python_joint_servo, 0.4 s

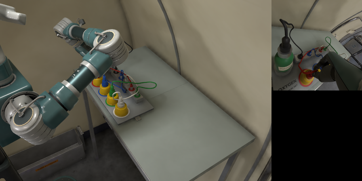R joints 110 -2 -98 96 -91 112 -21, 456 110 115, 12 6 -99, 45 -89 0, 0, tips 15 40 125, 17 57 127, 6 43 69, -10 41 61, -21 40 55. Torso joints 629. Base. Camera -13 -707 794, 49 56 -67, 75 -66 0
arm.servo_j([1.920, -0.043, -1.708, 1.677, -1.587, 1.954, -0.371])
arm.gripper.move(0.000)
arm.move_thumb(0.015, 0.040, 0.125)
arm.move_index(0.017, 0.057, 0.127)
arm.move_middle(0.006, 0.043, 0.069)
arm.move_ring(-0.010, 0.041, 0.061)
arm.move_little(-0.021, 0.040, 0.055)
torso.move(0.629)
base.move(0.000, 0.000, 0.000)

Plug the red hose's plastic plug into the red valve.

arm.servo_j([1.922, -0.041, -1.706, 1.678, -1.586, 1.956, -0.372])
arm.gripper.move(0.014)
arm.move_thumb(0.015, 0.020, 0.125)
arm.move_index(0.015, 0.075, 0.126)
arm.move_middle(0.006, 0.043, 0.074)
arm.move_ring(-0.010, 0.039, 0.064)
arm.move_little(-0.021, 0.039, 0.058)
